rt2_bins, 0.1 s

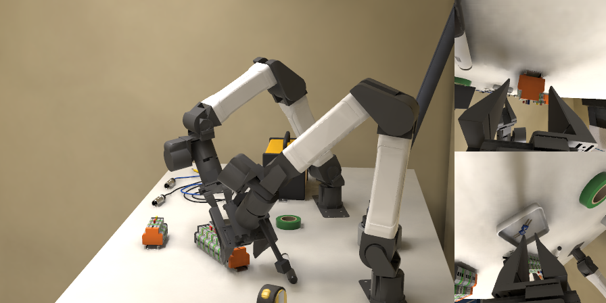R 349 -118 33, -30 39 -87, -95 -7 30, 18. L 332 125 29, 30 -61 -73, 90 43 1, 75. Camera 434 1643 630, -5 -97 -24, -100 5 -1

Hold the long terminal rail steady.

0 131 132 142 134 116 130 180 129 129 142 127 130 132 52
